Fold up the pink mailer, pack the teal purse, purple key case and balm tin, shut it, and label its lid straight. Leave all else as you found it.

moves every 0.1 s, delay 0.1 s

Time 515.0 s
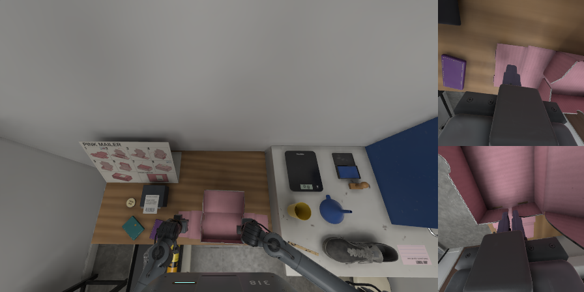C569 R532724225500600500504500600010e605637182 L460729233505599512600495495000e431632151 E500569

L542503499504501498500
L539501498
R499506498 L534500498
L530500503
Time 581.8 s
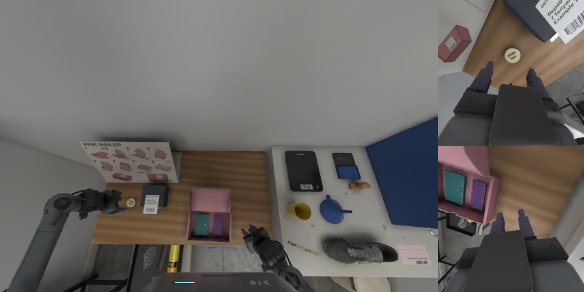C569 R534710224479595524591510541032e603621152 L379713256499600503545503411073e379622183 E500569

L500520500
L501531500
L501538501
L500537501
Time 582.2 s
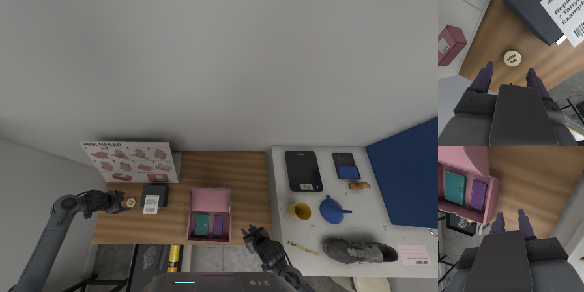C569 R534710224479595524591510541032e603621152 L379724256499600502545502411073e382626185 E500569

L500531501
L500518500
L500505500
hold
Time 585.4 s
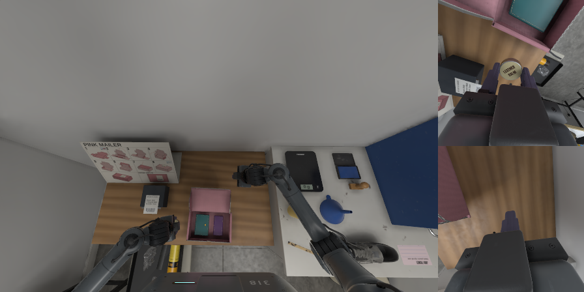C569 R522706285470594515505486599000e589647216 L453713228499600503514503401048e390628173 E500569

L550503492500506500500
L551503496500507499500
L553502497500507499500
L553501498500506500500
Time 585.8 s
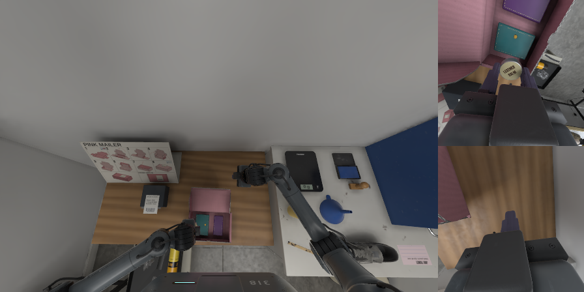C569 R522706285470594515505486599000e589647215 L475714226499600503504503400048e396638190 E500569

L552501499499506500500
L552501499499506499500
L548501499500506499500
L529500500
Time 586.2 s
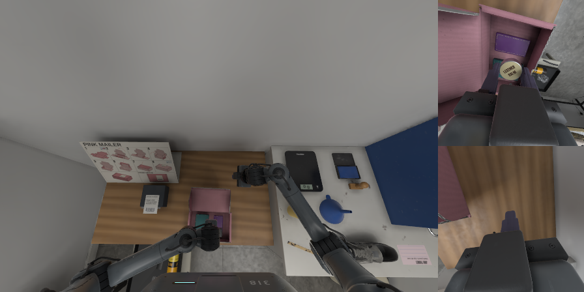C569 R522706285470594515505486599000e589647215 L498714226499600503495503400048e413647199 E500569

L509500500
L499500499
hold
L501501501
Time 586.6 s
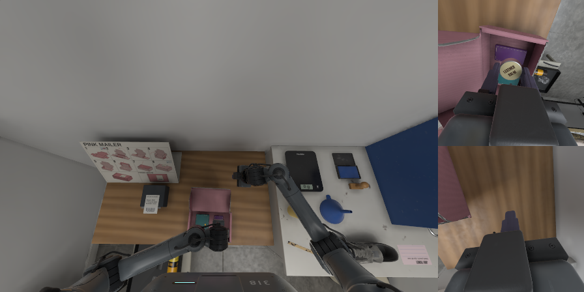C569 R521706285470594515505486599000e589647215 L500714225500600503494503400048e415648200 E500569

L500507501
L499516501
L499528502
L499536504
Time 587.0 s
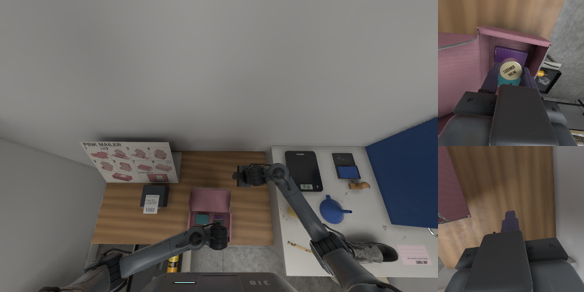C569 R522706285470594515505486599000e589647215 L500722226499600503494503400048e415648203 E500569

L500534503
L500526501500500500513
L499514500
L499506500
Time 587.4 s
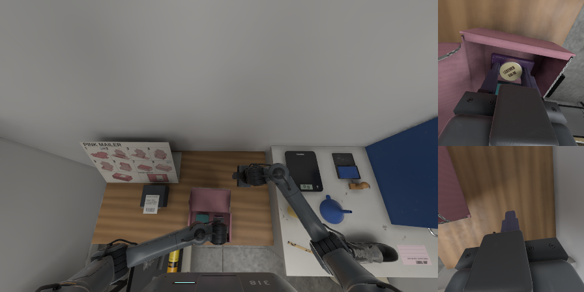C569 R521706285470594515505486599000e589647215 L500732227499600503494503400048e417649208 E500569

hold
hold
R500500500 L500500501500500500500
R500500500 L500498500
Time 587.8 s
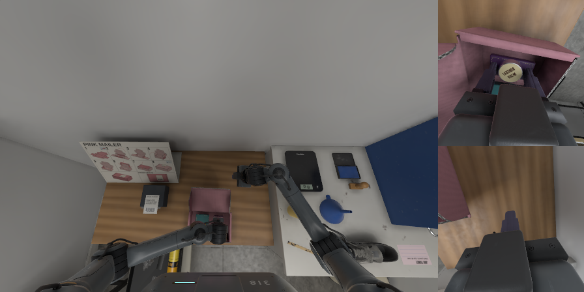C569 R522706285470594515505486599000e589647215 L500734227499600503494503400061e417649208 E500569

R499500499 L500493499
R496499498499500500500 L500486499
R492498497498500500500 L500475499
R489497497497500500500 L499466499
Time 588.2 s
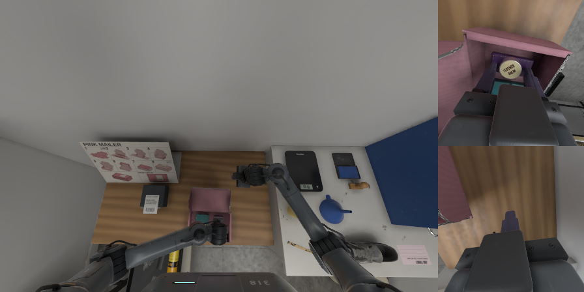C569 R520706285470594514505487599000e588647216 L500727227499600503494503400061e416648206 E500569

R485495495496500500500 L495463499500500499500
R482495493495500500500 L488467498500500497500
R478494492495500500500e488500519 L473479496499500495500
R475494492495500500500e492497524 L461491495499500492500
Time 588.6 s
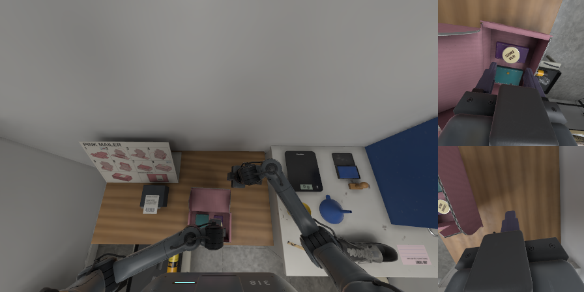C569 R512704282470595507505494600000e582648222 L494713226504600502494503400061e408645195 E500569

R475495492495500500500e492496523 L455498495500500490500
R475497492496500500500e492496520 L453500495500500490509
R476499493e493496517 L453503497499501490500
R476500493499500501500e494497514 L455507499499501490500
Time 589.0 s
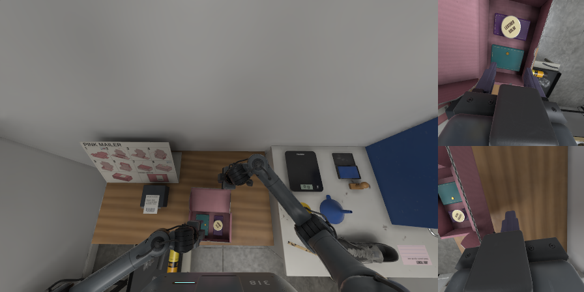C569 R501702278470595502505499600000e578646231 L473713224519598501494503400063e389632183 E500569

R478501493e495497513 L460510501500500491500e463468504
R481501492e497496512 L467513502500500493500
R488502490500500500500e502495509 L481517501500500496500
R496504489e507496505 L494518501500500498500
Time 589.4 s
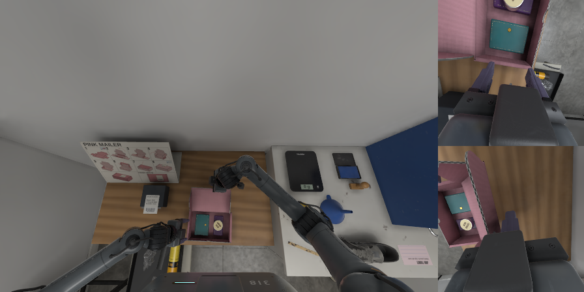C569 R493703275469595502505500600000e578645235 L459719224529596501494503400070e378622185 E500569

R501503492e506498502 L501512500
R500501497
hold
hold
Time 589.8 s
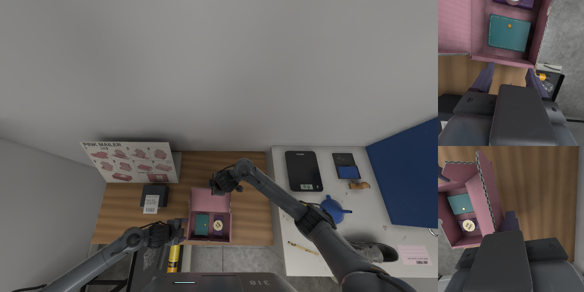C569 R493704273469595502505500600000e579644236 L459721224530595500494502400070e378622185 E500569

hold
hold
R501500500
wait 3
R500497495500499500500e502498502
R500494489e505497503
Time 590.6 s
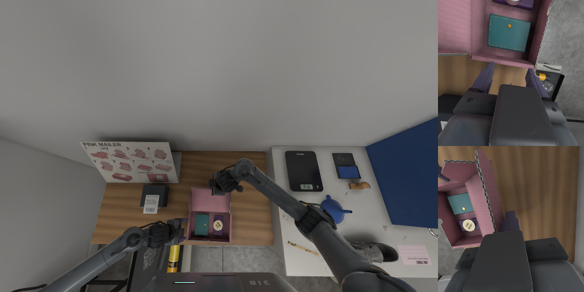C569 R493703272469595502505500600000e580644236 L459721224530595500494502400070e378622185 E500569

R500490485e507496505
R500487482e507495508
R499485478e508493512
R499485474e509491514
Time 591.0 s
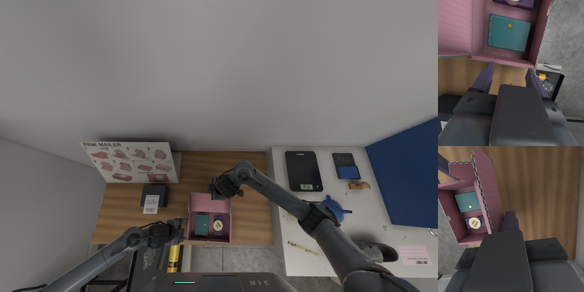C569 R493698266469595502504499600000e583642240 L459721224530595500494502400070e378623185 E500569

R499487471e508490515
R499490471e507490515
R499494470e505490514
R499498470e503491513
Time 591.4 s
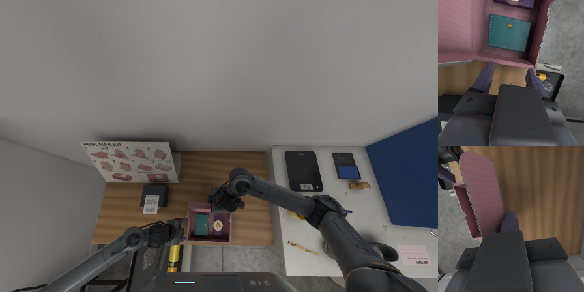C569 R492693253469595502504499600000e586637246 L459721224530595500494502400070e378622185 E500569

R499505474498499499500e498493511
R499511479497499497500e494495510
R499514481497500497500e492496509
R499517482498500496500e491498507
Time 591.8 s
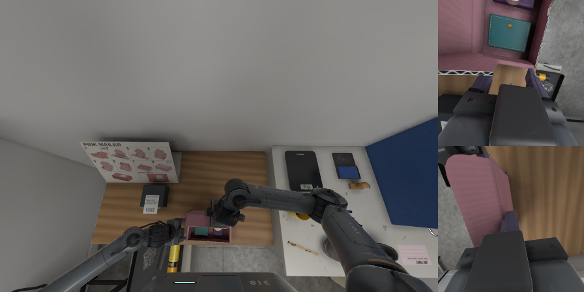C569 R492696242472596499504502600000e585635251 L459722224530595500494502400070e378623185 E500569

R500523482497500495500e489503501
R499529482496500495500
R500527487496499495500
R500519494498499496500 L500501500501499501460
